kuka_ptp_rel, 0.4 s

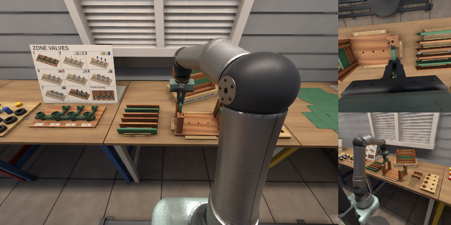R joints -8 16 4 94 -1 70 12, 521 97 1024, 0 0 -100, 0 100 0, 10. Torso joints 432. Base. Camera 14 151 1446, 71 1 -71, 1 -100 0

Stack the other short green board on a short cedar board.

PTP_REL {A1 0.09, A2 0.14, A3 -0.05, A4 1.47, A5 -0.01, A6 -1.60, A7 -0.11}
GRIP(0.0)
